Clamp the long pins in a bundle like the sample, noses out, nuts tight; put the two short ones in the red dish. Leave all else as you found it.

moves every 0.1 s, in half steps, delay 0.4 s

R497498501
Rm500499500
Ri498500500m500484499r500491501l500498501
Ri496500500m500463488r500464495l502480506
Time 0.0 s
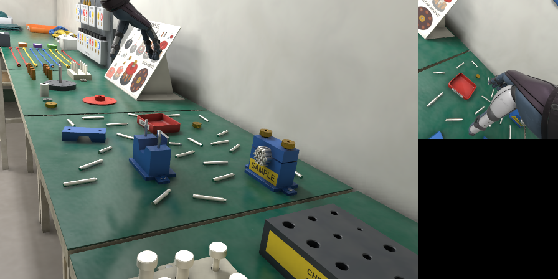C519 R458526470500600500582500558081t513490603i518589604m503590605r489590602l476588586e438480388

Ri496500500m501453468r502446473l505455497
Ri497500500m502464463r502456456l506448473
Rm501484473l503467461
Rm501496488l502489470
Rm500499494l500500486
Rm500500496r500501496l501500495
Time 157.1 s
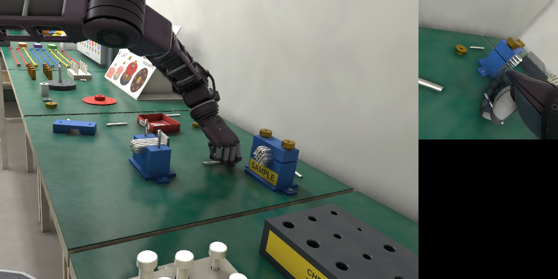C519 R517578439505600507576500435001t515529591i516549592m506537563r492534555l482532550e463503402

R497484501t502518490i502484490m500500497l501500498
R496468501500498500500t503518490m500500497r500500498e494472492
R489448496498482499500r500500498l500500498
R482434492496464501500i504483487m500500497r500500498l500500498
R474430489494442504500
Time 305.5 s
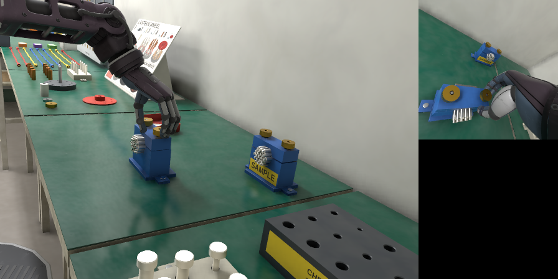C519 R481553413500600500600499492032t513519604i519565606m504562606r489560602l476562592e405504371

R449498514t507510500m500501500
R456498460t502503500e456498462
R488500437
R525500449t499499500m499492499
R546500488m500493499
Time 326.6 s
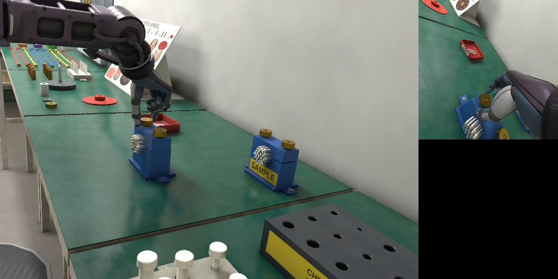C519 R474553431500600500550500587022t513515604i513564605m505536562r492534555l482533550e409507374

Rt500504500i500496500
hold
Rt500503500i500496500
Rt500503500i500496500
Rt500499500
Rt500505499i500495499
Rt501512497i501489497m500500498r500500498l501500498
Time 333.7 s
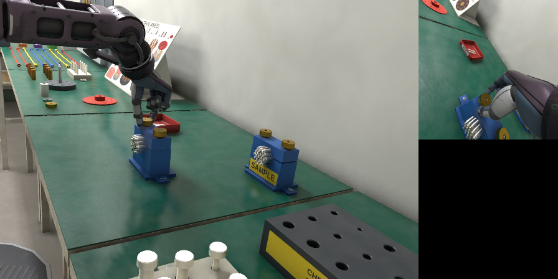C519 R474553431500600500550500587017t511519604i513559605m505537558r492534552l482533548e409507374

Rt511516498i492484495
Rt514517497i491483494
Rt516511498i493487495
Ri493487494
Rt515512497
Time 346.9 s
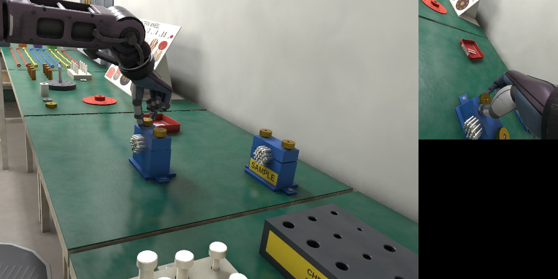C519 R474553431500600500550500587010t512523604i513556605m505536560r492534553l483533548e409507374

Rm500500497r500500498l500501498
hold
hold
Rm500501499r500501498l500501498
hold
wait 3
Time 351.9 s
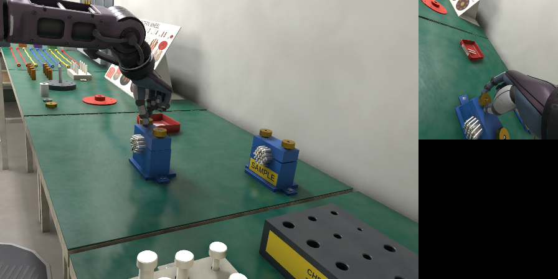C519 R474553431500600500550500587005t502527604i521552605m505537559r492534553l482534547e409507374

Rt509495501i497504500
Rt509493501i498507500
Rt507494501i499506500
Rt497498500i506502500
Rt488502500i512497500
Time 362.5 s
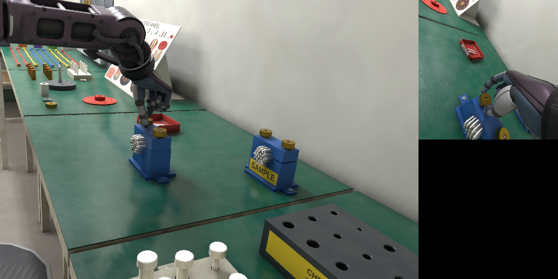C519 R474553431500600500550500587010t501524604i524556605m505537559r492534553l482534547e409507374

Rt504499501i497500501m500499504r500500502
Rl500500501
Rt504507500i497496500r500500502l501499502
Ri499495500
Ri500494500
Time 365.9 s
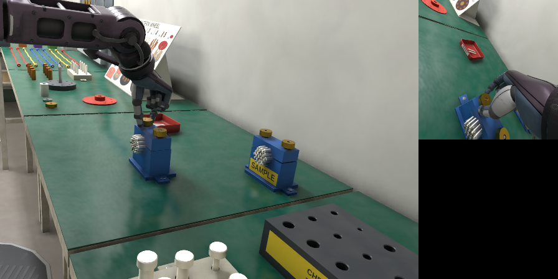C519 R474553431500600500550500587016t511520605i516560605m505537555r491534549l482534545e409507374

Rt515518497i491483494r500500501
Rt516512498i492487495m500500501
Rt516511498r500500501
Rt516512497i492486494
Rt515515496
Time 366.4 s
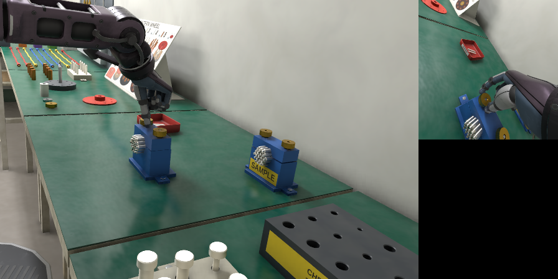C519 R474553431500600500550500587002t499529605i526550605m505537557r492534551l482534546e409507374

Rt515516495i493485493
Rt515517494
Rt515518493
Ri495483493
Rt515519493
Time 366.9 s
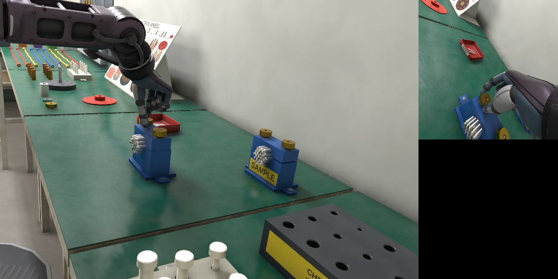C519 R474553431500600500550500587005t503526605i524551606m505537558r492534552l482534547e409507374

Rt510497501i494503500
Rt509494501i498505500
Ri499506500
Rt500498500i504503500
Rt490501500i510500500
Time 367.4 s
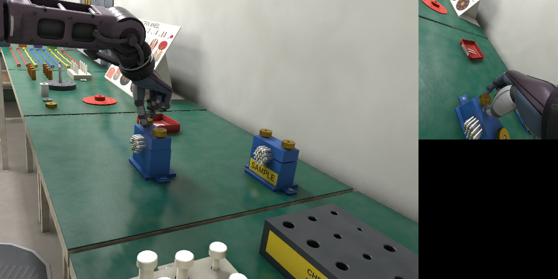C519 R474554431500600500550500587008t505525604i514554606m505537558r492534552l482534547e409507374

Rt485505500i514495500
Rt487507499i512493499
Rt496510499i505491499
Rt507514499i496487497
Rt514517498i491483495
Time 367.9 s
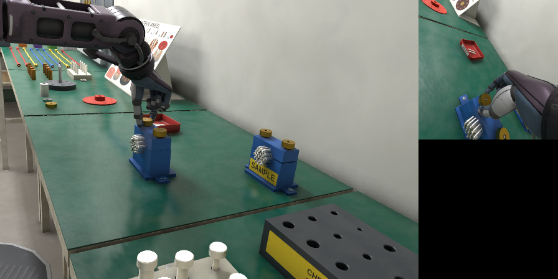C519 R474553431500600500550500587016t509520605i517560606m505537558r492534552l482534547e409507374

Rt517512499
hold
Rt515512497i492487494
Rt515514496i492486494
Rt514516495i492486493
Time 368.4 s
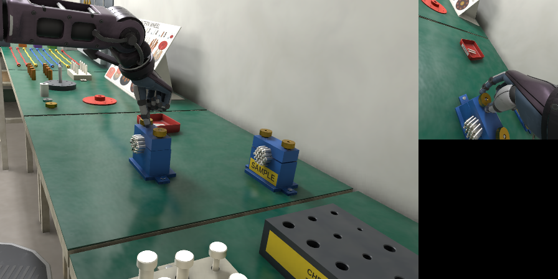C519 R474553430500600500550500587002t500529605i526550605m505537558r492534552l482534547e409507374

Rt515517494
Rt515518493i495484493
Rt515519493
hold
Rt509499500i495502500
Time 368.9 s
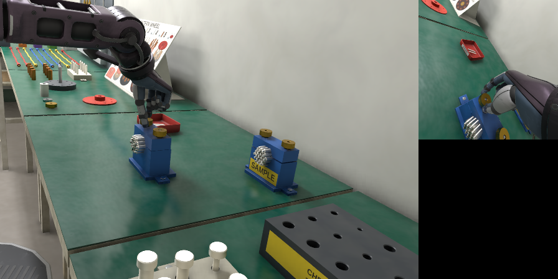C519 R474553431500600500550500587006t504526605i521552606m505537558r492534552l482534547e409507374

Rt509497500i496505500
Rt508495500i496506500
Rt502497500i501503500
Rt493499500i507501500
Rt487504500i513496500
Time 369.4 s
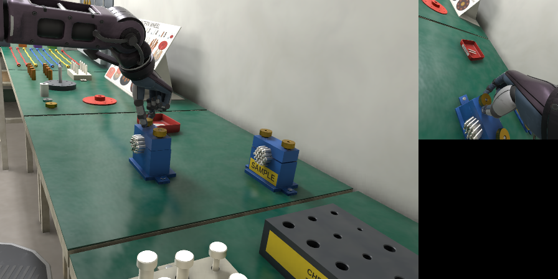C519 R474554431500600500550500587010t506524604i516555606m505537558r492534552l482534547e409507374

Rt486507500i514493500
Rt491509500i508492499
Rt502512500i499489498
Rt512516498i492484495
Rt515518497i491483494
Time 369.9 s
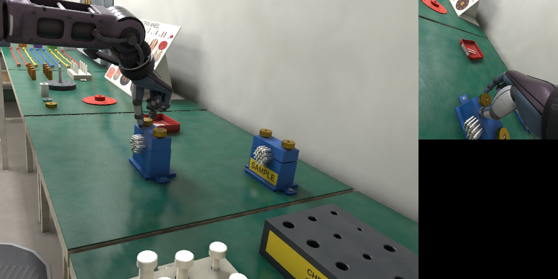C519 R474553431500600500550500587016t506520605i520559606m505537558r492534552l482534547e409507374

Rt516511498i492487495
Rt516511498
Rt516512497i492486494
Rt514516495i493486493
Rt514517494
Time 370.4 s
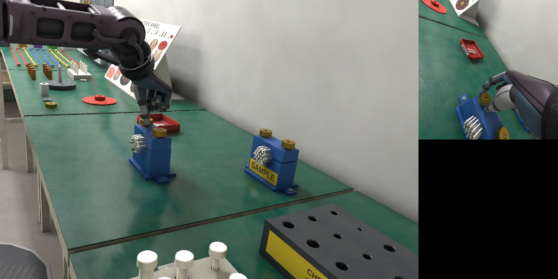C519 R474553430500600500550500587001t500530605i526549605m505537558r492534552l482534547e409507374

Rt514518493
Rt514520493i496485494
Ri496484494
hold
Rt507516495i497487495
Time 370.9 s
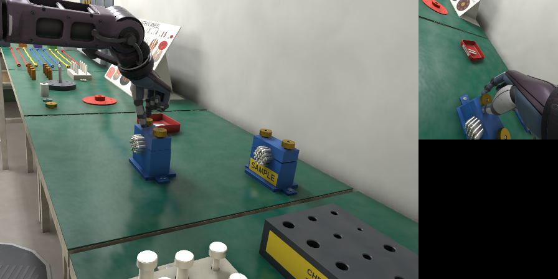C519 R473553431500600500550501587007t504525605i520551605m505537558r492534552l482534547e409507374

Rt505505498i497498498
Rt505497500i498506500
Rt503496500i499505500
Ri500504500
Ri501502500
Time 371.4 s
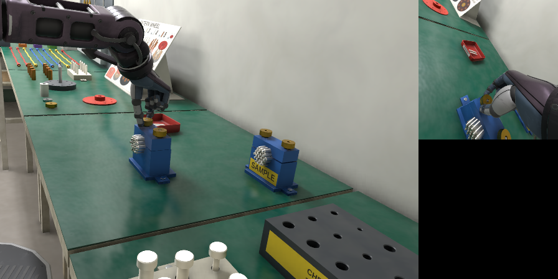C519 R473553431500600500549500587010t509523605i515554606m505537558r492534552l482534547e409507374

Rt499499500
Rt500501500i499500500
Rt500500499i499500500m500500502r500500501
Rt500499500m500499504r500499502l500499502
Rt500499500r500499502
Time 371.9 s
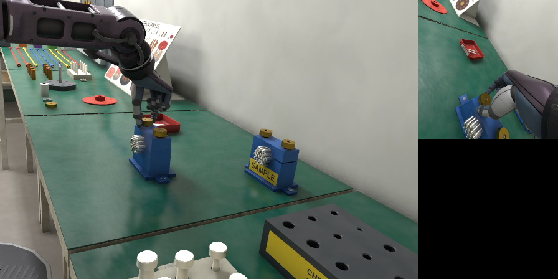C519 R474553431500600500550500587017t513519605i513561605m505537558r492534552l482534547e409507374

Rt500510500i501490500r500500502l500499503
Rt500512500i501488500
Rt500506500i501492500
Rt502517494i503484494m500500499r500500499l501501499
Rt504533484i506469484m500500497r500500497l501500498
Rt506542474i508461474l501500498
R497498501500506500500m500500497l501500498
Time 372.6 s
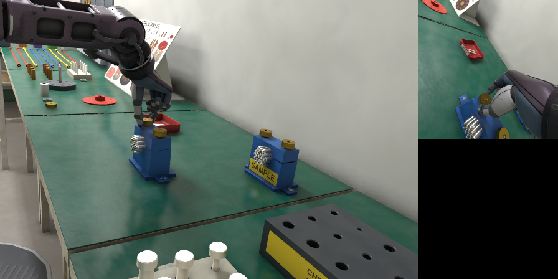C519 R474553431500600500550500587011t512522605i513557606m506536562r492534555l482532550e409507374

R497498501500520500500t508543474i509460474m500500497r500500498l501500498
R499498502500536500500r500500498
R499498504500550500500t509541475m500500497r500500498l500500498
R501498503500558500500
R501498503500560500500t512541475i509458474m500500497r500500498l500500498
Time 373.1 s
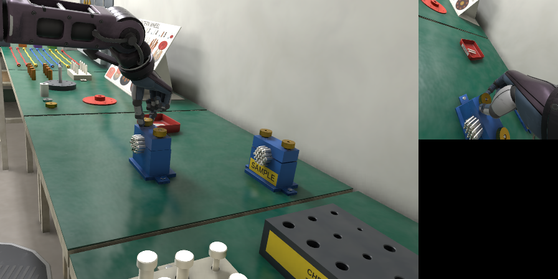C519 R474554430500600500551500586009t511525604i513555605m506536559r492534553l483533548e409507374

R502498501498558499500
R499498502498552499500e504486506
R499496504499540497500t516540476i509459474m500501499r500501498l500501499
R499496504501522498500
Rt519540475m500501499
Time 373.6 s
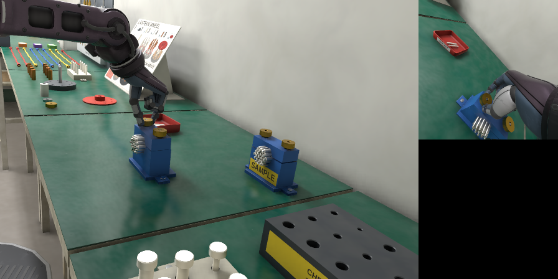C519 R474554431499600500581501559007t506526603i513556605m506536555r492534550l482533545e406505372

hold
hold
Rt520540474i508460475r499501499l500501499
hold
hold
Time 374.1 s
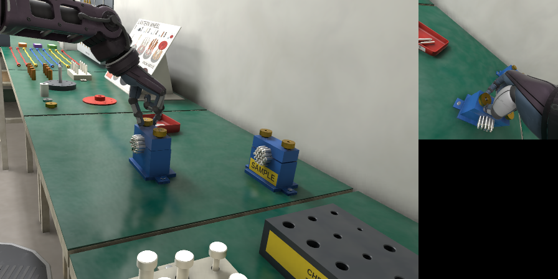C519 R474554430500600500594500534006t503527603i514555604m506537553r492534548l482534544e407503373

Rt521541474i509460476r500501500
hold
hold
hold
hold
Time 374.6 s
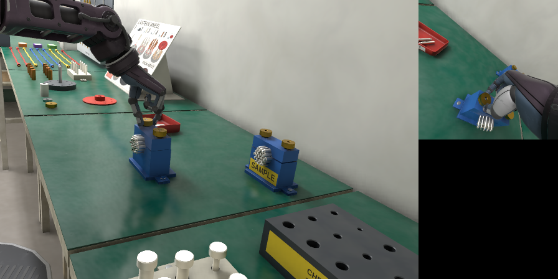C519 R474554430500600500594500534007t505527603i514555605m506538553r491535547l482535543e407503373

Rt514538474i510462477
hold
hold
hold
hold
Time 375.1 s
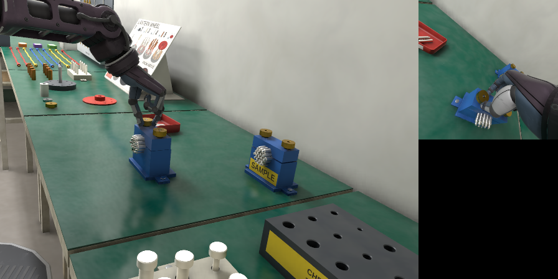C519 R474554429500600500594500534005t511529604i513555604m506538553r491536547l482535543e406503372

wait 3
Rt508538475i509460475
hold
hold
Rt513529481i509462475
Rt508514492i508466476
hold
hold
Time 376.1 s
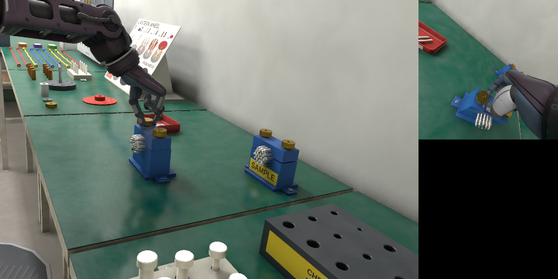C519 R475554429501600500594499533000t504538599i513552604m506538553r491536547l482535543e407503373

Rt508514490
hold
hold
Ri507466476
Rt507507495i506472484m500500498r500501498l500501499
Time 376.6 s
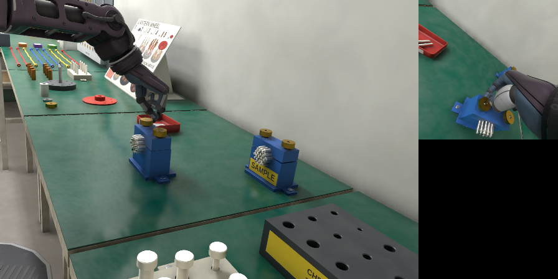C519 R476553432501600501594499534000t508550595i514547603m506539553r491536547l482535543e407503373

Rt506501499i504479490m500501498l500501498
Rt505494502i503486495
Rt504487505i502494499m500501498r500501498l500501499
Rt503481507i499500501m500499499r500501499
Rt502496502i499484493m500498502r500499502l501499502
Rt503512494i503468481r500499503l501498503
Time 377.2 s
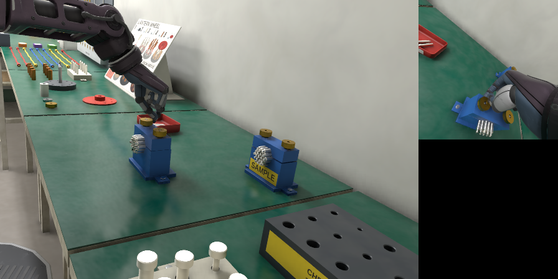C519 R475553432501600501594499534000t508549595i514548604m506540552r492537546l481536541e407503373

Rt505520487i504462473
Rt504519487i500465474l500500501
Rt505515490i505466476r500500499
Rt507513492i505469478
Ri505469479m500499500l500500499
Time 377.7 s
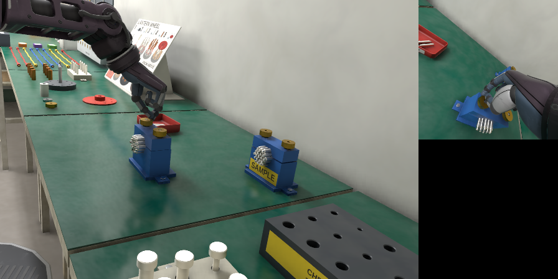C519 R475553432501600501594499534000t513548595i518548605m506538553r492536547l482535543e407503373

Rt507512492i505469479
Rt507512493i505470480
Ri505469479
Rt506508496i504473484m500500498r499501499l500501499
Rt505501499i503481491r500501498
Rt504493502i502488496m500501498r500501498l500501498
Rt504486505i501496500r500501498
Rt504490505i501492498m500499499r500501500l500500501
Rt502500501i499481491m500498501r500500502l501499502
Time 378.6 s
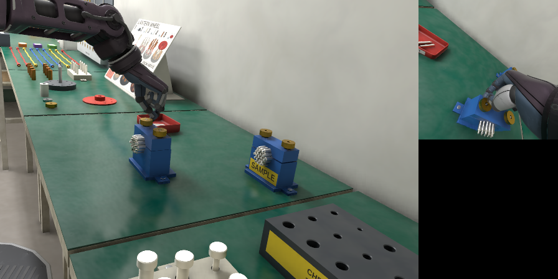C519 R475553432501600501594499535000t509550596i515546604m505539553r491536546l481535542e407503373

Rt503507497i502473486
Rt503507497i503474486
Rt503507498i505475487
Rt503505499i505477488
Ri504477489
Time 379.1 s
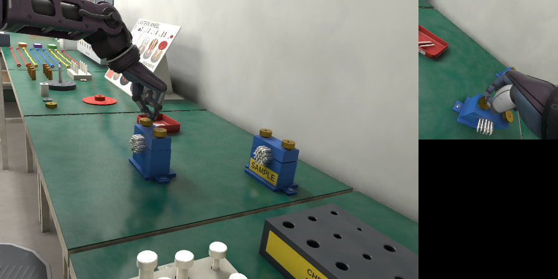C519 R475552432501600501594499534000t512545597i513551606m505538552r492537546l481535542e407503373

Rt503503500i504477490
Rt502502500i503478490
Ri503478491
Rt502500500i503479491
Rt501499501i500480492
Rt501498502i502481493
Ri504481492
hold
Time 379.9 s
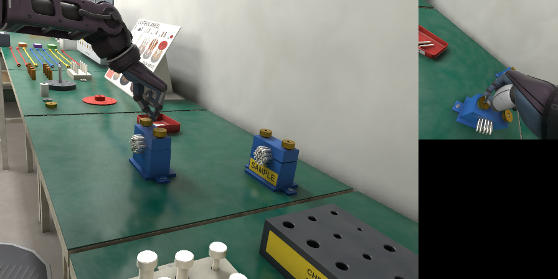C519 R475552431501600501594499534000t513547597i516551606m505538552r492537547l482535543e407503373

Ri502481493
Ri498482493
hold
Rt501496503i502483494
Ri502484494
